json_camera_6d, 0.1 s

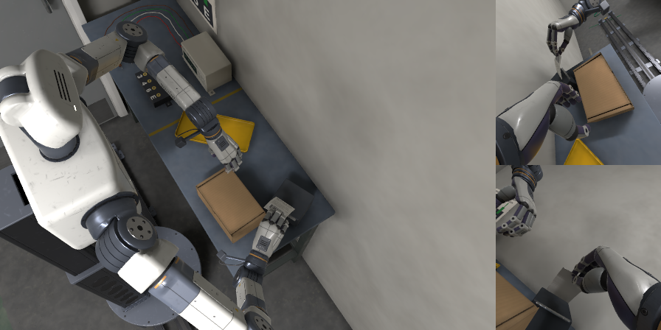R 82 154 1315, 38 -51 77, 22 -76 -61, 0, tips 15 43 124, 22 54 125, 3 52 125, -12 47 120, -28 50 110. L -88 -12 1384, -8 30 95, -71 -69 16, 53, tips 15 -13 124, 21 -81 126, 4 -82 125, -13 -83 122, -27 -85 109. Base. Camera 2230, 2 -43 -90
{"right": {"position": [0.082, 0.154, 1.315], "rotation": [-0.901, -0.397, 0.175, 0.217, -0.762, -0.610], "gripper": 0.000, "thumb": [0.015, 0.043, 0.124], "index": [0.022, 0.054, 0.125], "middle": [0.003, 0.052, 0.125], "ring": [-0.012, 0.047, 0.120], "little": [-0.028, 0.050, 0.110]}, "left": {"position": [-0.088, -0.012, 1.384], "rotation": [-0.705, 0.657, -0.268, -0.705, -0.690, 0.162], "gripper": 0.053, "thumb": [0.015, -0.013, 0.124], "index": [0.021, -0.081, 0.126], "middle": [0.004, -0.082, 0.125], "ring": [-0.013, -0.083, 0.122], "little": [-0.027, -0.085, 0.109]}, "base": [0.000, 0.000, 0.000]}

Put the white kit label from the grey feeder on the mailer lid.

{"right": {"position": [0.048, 0.137, 1.308], "rotation": [-0.869, -0.452, 0.202, 0.246, -0.748, -0.616], "gripper": 0.000, "thumb": [0.017, 0.062, 0.116], "index": [0.020, 0.042, 0.120], "middle": [0.004, 0.046, 0.123], "ring": [-0.012, 0.046, 0.120], "little": [-0.028, 0.050, 0.110]}, "left": {"position": [-0.088, -0.012, 1.384], "rotation": [-0.705, 0.657, -0.267, -0.705, -0.690, 0.161], "gripper": 0.056, "thumb": [0.015, -0.011, 0.124], "index": [0.021, -0.083, 0.125], "middle": [0.004, -0.082, 0.125], "ring": [-0.013, -0.082, 0.122], "little": [-0.028, -0.085, 0.109]}, "base": [0.000, 0.000, 0.000]}
